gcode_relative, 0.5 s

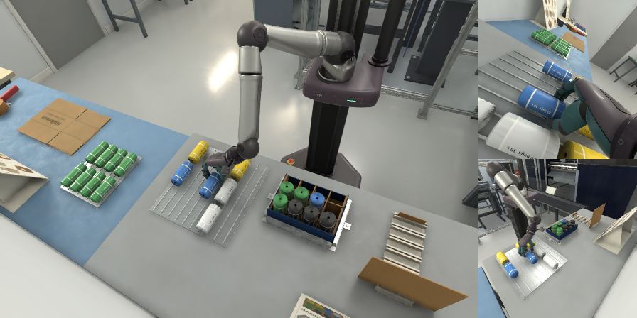R 542 -339 33, 19 -14 -97, -12 -99 12, 41, tips 15 19 124, 24 75 125, 7 76 125, -9 40 59, -21 39 53. Base. Camera 1073 85 955, -55 -31 -78, -37 92 -11

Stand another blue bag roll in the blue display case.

G91 G1 X2.4 Y37.8 Z65.4 A-13.3 B8.2 C12.5 S26.3
M100 (thumb) 1.0 0.7 -0.7
M100 (ring) -0.6 2.6 -2.1
M100 (little) -0.7 2.1 -2.4
